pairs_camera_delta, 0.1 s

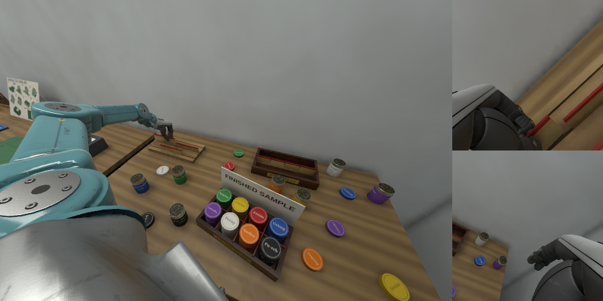R 362 -7 127, 0 77 64, 68 -47 56, 96, tips 15 -12 123, 21 106 124, 4 106 125. L -308 -64 808, 0 77 64, -37 59 -71, 0, tips 15 -41 125, 21 -54 125, 4 -54 126. Base. Head 43 40. Camera 532, 0 -77 -64

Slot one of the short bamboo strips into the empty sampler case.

R: position x=+0 y=+0 z=+0 | L: position x=+1 y=-8 z=-6 rotation rx=+0.0 ry=+0.0 rz=+0.0 thumb thumb_x=+2 thumb_y=-14 thumb_z=-5 index index_x=+0 index_y=+7 index_z=-3 middle middle_x=+1 middle_y=+5 middle_z=-2
